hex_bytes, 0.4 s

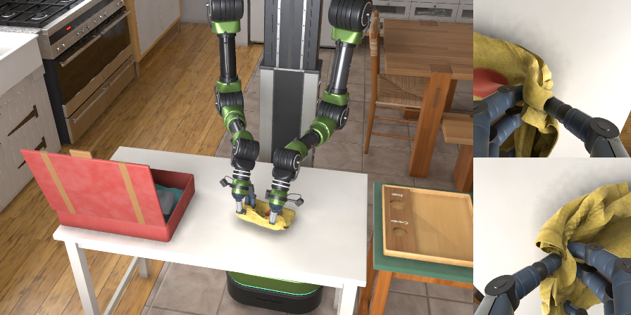R 15 1160 1370, 13 99 1, 46 -7 89, 2, tips 0 2 142, 12 23 144, -12 20 147. L 108 1162 1319, -11 99 7, -26 3 -96, 5, tips 0 -2 142, 12 -27 145, -12 -21 146. Base. Camera 1232, -1 56 83, 100 1 0

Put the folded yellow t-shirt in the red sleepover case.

7EB8B26E183A7C57BEFFF8008008008008008008008008007FB72A6D77C67E47B5FFF800800800800800800800800800800800800
